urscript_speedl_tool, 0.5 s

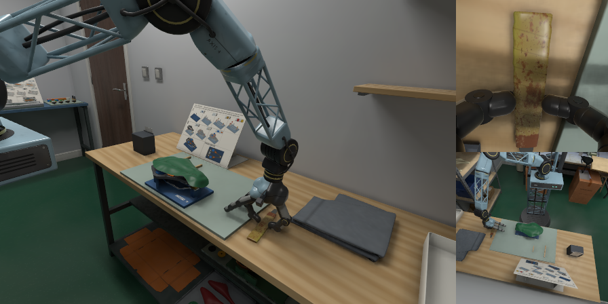R 140 504 653, -7 100 4, -84 -8 54, 27, tips 0 -30 159, 30 127 155, 0 21 159, -30 121 160. Base. Camera 514, 1 36 93, 100 -4 0

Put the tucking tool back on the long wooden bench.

speedl(in_tool([-0.001, -0.001, -0.002, 0.00, 0.00, 0.00]), a=5)
rq_move(184)
set_thumb([0.000, -0.009, -0.002])
set_index([0.000, 0.000, 0.000])
set_middle([0.000, 0.019, 0.001])
set_ring([0.000, 0.004, -0.004])
set_base([0.000, 0.000, 0.000])
